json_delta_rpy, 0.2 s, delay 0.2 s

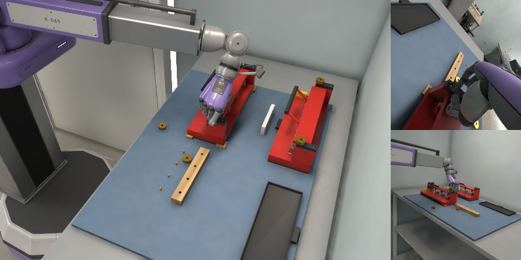R 721 99 98, -13 1 -99, 3 -100 -1, 0, tips 17 34 103, 18 65 105, 7 33 70, -8 29 64, -18 31 56. Base. Camera 1026 -629 820, -33 64 -69, 89 46 0

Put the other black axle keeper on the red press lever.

{"arm": {"position": {"x": -0.2, "y": 0.8, "z": 11.8}, "rotation": {"roll": 0.0, "pitch": 0.0, "yaw": -0.5}, "grip": 0.14, "thumb": {"thumb_x": -1.1, "thumb_y": -9.1, "thumb_z": 1.5}, "index": {"index_x": -1.0, "index_y": 5.8, "index_z": 1.0}, "middle": {"middle_x": 0.0, "middle_y": 0.9, "middle_z": 8.1}, "ring": {"ring_x": -0.4, "ring_y": 0.6, "ring_z": 7.2}, "little": {"little_x": -1.0, "little_y": -1.1, "little_z": 4.8}}}
